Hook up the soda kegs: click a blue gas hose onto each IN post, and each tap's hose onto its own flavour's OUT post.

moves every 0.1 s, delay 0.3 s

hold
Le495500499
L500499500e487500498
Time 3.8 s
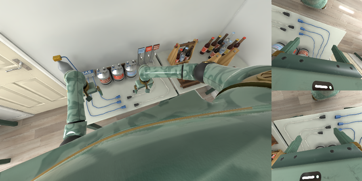C563 R513672339499600500408500461110e575586315 L430652314500600500408500461110e442606243

Le483500498
hold
R500499499
hold
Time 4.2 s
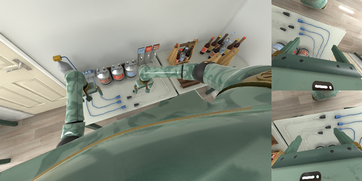C563 R513672339499600500408500461110e574586315 L430652314500600500408500461110e438606243

hold
L500500499
hold
B502498498
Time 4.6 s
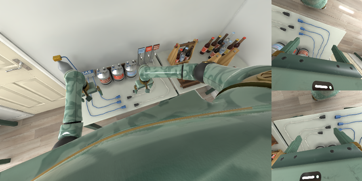C563 R513672339499600500408500461110e575586315 L430652314500600500408500461110e437606243

B508494495
B514489492
B519485489
B523482486
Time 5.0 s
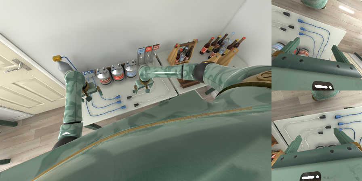C563 R513671339500600501408500461110e575586316 L430652314500600500408500461110e437607244

B525481484
B525481485
B523482486
B519485488
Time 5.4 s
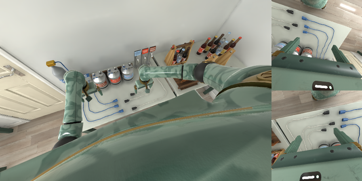C563 R513672339499600500408500461110e575586314 L429652314500600500408500461110e437606242

B514489491
B509493495
hold
hold
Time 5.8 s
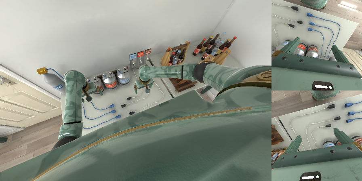C563 R513672338499600500408499461110e574586314 L429652313500600500408500461110e436606242

hold
hold
hold
hold
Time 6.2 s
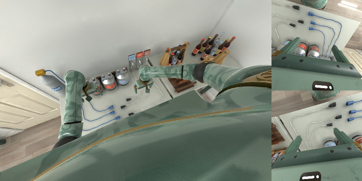C563 R513671339499600500408500461110e575586315 L430652314500600500408500461110e437606243

hold
hold
hold
R500501500 L500501500
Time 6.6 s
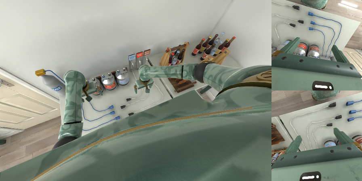C563 R513672339499600500408500461110e575586314 L429652314500600500408500461110e437606242

R500504500e500506499 L500504500e500504500
R500508500e501510498 L500508500e500509500
R500511499e501514498 L500511499e501513500
R500513499e501516498 L500513499e501515500
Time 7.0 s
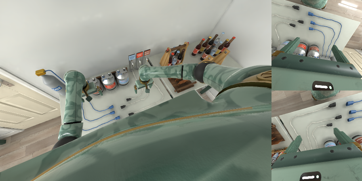C563 R513672339499600500408500461110e574586314 L429652314500600500408500461110e437606243

R500517499e501519498 L500517500e500518500
R500520500e500522499 L500520500e500520500
R500523500e499524498 L500523500e499521500
R500526500e498525497 L501526500e498521499
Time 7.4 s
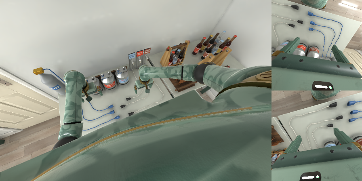C563 R513672339499600500408499461110e575587314 L429652314500600500408500461110e437607243

R500524500e499524498 L500524500e498521499
R500522499e500523499 L500522499e499522500
R500522499e500523499 L500522499e500522500
R500522499e500523499 L500522499e500522500
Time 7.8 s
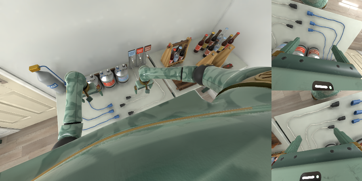C563 R513673339500600500408500461110e574588312 L430654314500600500408500461110e436607242

R500521500e500522500 L500521500e500522500
R500521500e501522500 L500521500e500522500
R500521500e500523499 L500521500e500522500
R500520500e501522499 L500520500e501522500
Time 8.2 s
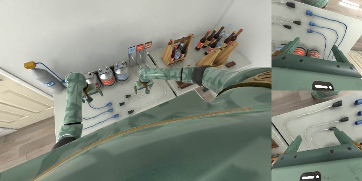C563 R513673338499600500408500461110e574589312 L430654313500600500408500461110e436607242

R500519500e501521500 L500519499e501522500
R501521500e501522500 L500521499e500522500
R500521500e501522500 L500521500e500522500
R500522499e500523500 L500522500e500522501
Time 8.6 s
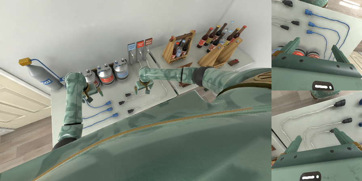C563 R514673338499600500408500461110e575589311 L430654313500600500408500461110e437607241

R500521499e500522500 L500521500e500522501
R500521499e500522500 L500521499e500522500
R500520500e500522500 L500520499e500521500
R500520500e500521500 L500520500e500521501
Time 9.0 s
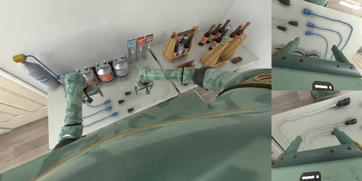C563 R514673337499600500408500461110e575589310 L430654312500600500408500461110e437607241

R500520499e501521501 L500520500e500521501
R500520499e501521501 L500520500e501522501
R500520500e501522501 L500520499e501522501
R500521500e500523500 L500521500e500522500
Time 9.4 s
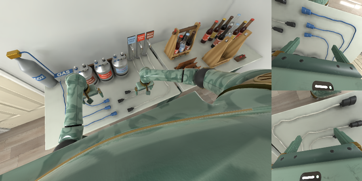C563 R514673336499600500408500461110e576590310 L431654311500600500408500461110e437607240

R500521499e501522500 L500521500e500522501
R500521499e501522501 L500520500e501522501
R501521500e501522501 L500521499e500522501
R500520500e501522501 L501520500e500522501
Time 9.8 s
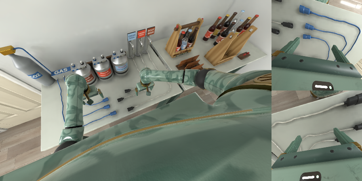C563 R515674334499600500408499461110e577590309 L431654310500600500408500461110e438608239

R500520499e501522501 L500521500e500523501
R500520500e501523501 L500521500e501523501
R500521500e501523501 L500521499e501523501
R500521500e501522502 L500520499e501523501
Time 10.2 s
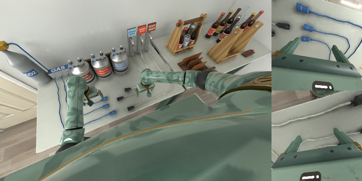C563 R516673333499600500408500461110e578591307 L432654308500600500408500461110e439608237

R500521500e501522502 L500521499e500523501
R500501500 L500499500e499499500
R500503498
hold
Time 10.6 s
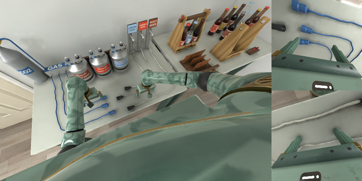C563 R516673332499600500408499461110e579591306 L432652307500600501408500461110e440609235

hold
L501500500
L501500500500500500461
L500500501499496498500
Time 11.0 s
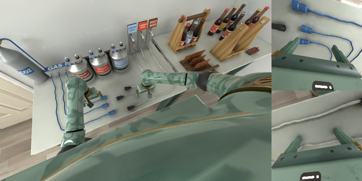C563 R516673331499600500408500461110e579591306 L432654306500600500408500461110e440609235

L499500502498492496460
L498499504497485492474
L498498506496478489500
L498498507496473487500
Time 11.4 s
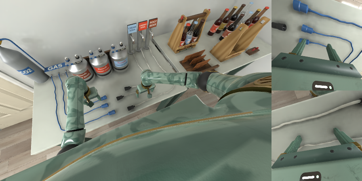C563 R516673331499600500408500461110e579591306 L432654307503600499410502456058e441608237

L498499508495472486500
L498500508495472485500e493494513
L498500508495472486500e488496508
L497501507495472486500
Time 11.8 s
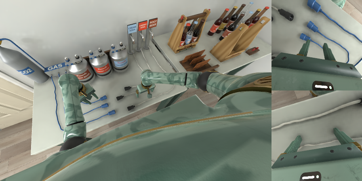C563 R516673331499600500408500461110e579591306 L431653310522598497433512427045e444605244

L498502507495472486500
L499503507496472486500
L499505506495472486500
L499506505495472486500
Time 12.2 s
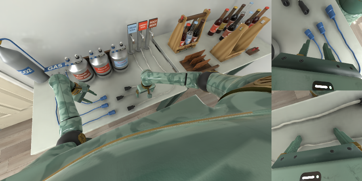C563 R516673331499600500408500461110e579591306 L430654313542591503472516405045e441603248

L500507505495472486500
L501507504496473486500
L501507503496474487500
L500506502496480490500
